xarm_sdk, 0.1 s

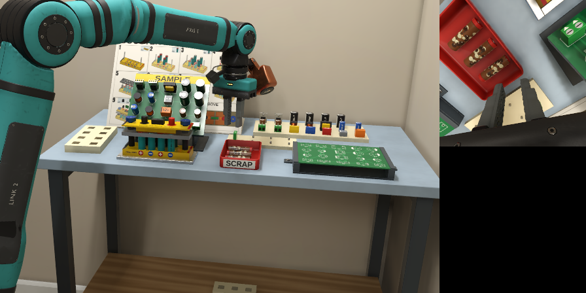R 649 -436 935, 0 0 -100, 43 90 0, 24. Camera -696 -525 1312, 94 9 -32, 10 -99 3
arm.set_servo_cartesian([648.7, -435.6, 934.5, -179.8, 0.0, 154.6])
arm.set_gripper_position(183)

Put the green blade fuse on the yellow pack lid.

arm.set_servo_cartesian([689.4, -437.7, 923.7, -179.9, 0.0, 166.6])
